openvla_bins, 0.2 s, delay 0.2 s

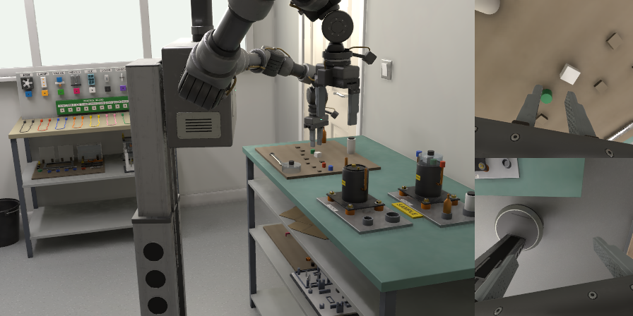R 236 -102 1314, 3 96 28, 47 23 -85, 110. L 338 -64 2357, 3 96 27, -72 21 -66, 34. Base. Camera 666, -3 -96 -28

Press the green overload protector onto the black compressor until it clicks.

128 128 128 128 128 128 255 128 128 128 128 128 128 80 128 128 128
